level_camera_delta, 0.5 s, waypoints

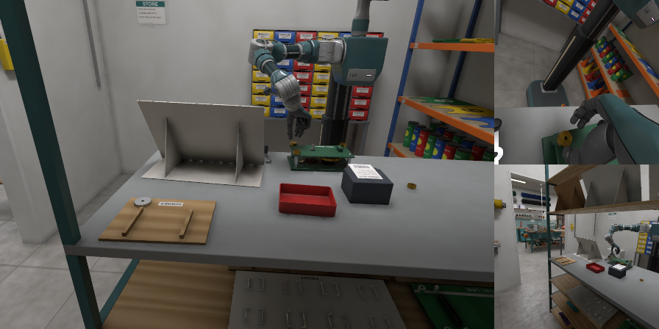R 198 344 1126, -1 100 0, 66 1 75, 35, tips 15 22 125, 24 72 125, 6 72 125, -10 40 66, -22 39 60. Base. Camera 455, 1 39 92, 100 -2 0

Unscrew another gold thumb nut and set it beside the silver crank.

R500503500499599499500t500500500i500500500r500500500l500500500 B500500500
